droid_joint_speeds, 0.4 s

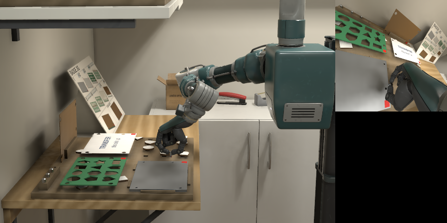R joints 71 37 -90 137 40 -116 121, 395 -76 48, 1 1 -100, 87 -50 0, 2, tips 18 34 106, 20 56 108, 6 45 63, -10 43 56, -22 42 51. Torso joints 713. Base. Camera 332 1579 571, 4 -97 -23, -100 -4 -1

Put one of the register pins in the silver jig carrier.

[0.05, 0.00, -0.13, 0.00, -0.02, 0.07, 0.08, 1.00, -0.002, -0.010, 0.006, -0.004, 0.009, 0.006, 0.000, -0.003, 0.003, 0.000, 0.000, 0.000, -0.001, 0.000, 0.003, 0.003, 0.000, 0.000, 0.000]
